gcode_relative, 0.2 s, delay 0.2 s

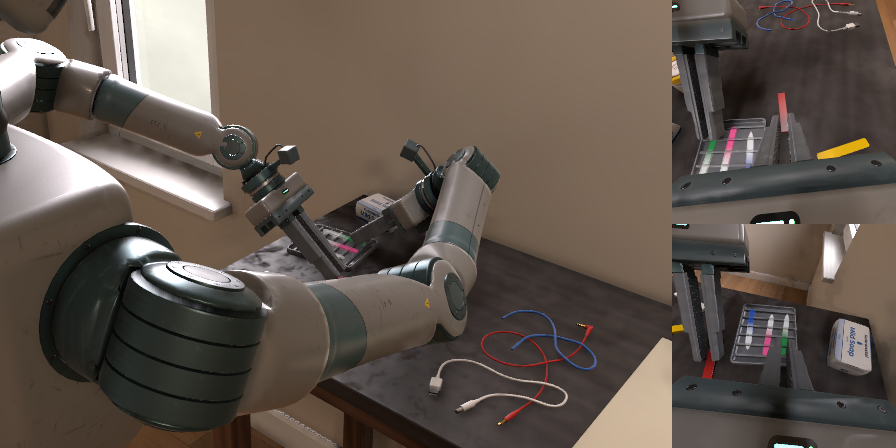R 765 113 28, -7 75 -66, 100 9 0, 9. L 653 84 18, 18 -67 -72, -96 -27 0, 13. Camera -251 -649 714, 69 56 -46, 64 -77 2

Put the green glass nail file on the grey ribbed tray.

T1 G91 G1 X0.0 Y-0.2 Z1.0 A0.0 B0.0 C0.0 S24.1
T2 G91 G1 X0.0 Y0.0 Z0.0 A0.0 B0.0 C0.0 S7.8
